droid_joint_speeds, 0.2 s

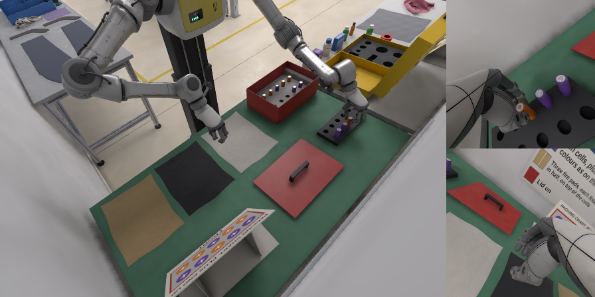R joints 46 73 -92 133 5 -63 100, 491 -272 1003, 0 0 -100, 100 1 0, 30, tips 15 27 134, 26 73 135, 6 74 135, -11 43 71. L joints 35 19 -24 60 17 -51 25, 775 281 887, 0 0 -100, -100 -1 0, 12, tips 16 -37 134, 26 -66 136, 7 -64 134, -11 -44 64. Torso joints 919. Base. Camera 1033 -598 1727, -52 33 -79, 65 76 -11

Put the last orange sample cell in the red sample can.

[0.00, 0.00, 0.00, 0.00, 0.00, 0.00, 0.00, 0.71, 0.000, 0.000, 0.000, 0.000, 0.000, 0.000, 0.000, 0.000, 0.000, 0.000, 0.000, 0.000, -0.01, 0.03, 0.02, 0.11, 0.01, -0.10, 0.00, 0.99, -0.002, 0.007, 0.000, 0.000, 0.000, 0.000, 0.000, 0.000, 0.000, 0.000, -0.003, -0.007, 0.000, 0.000, 0.000, 0.00]
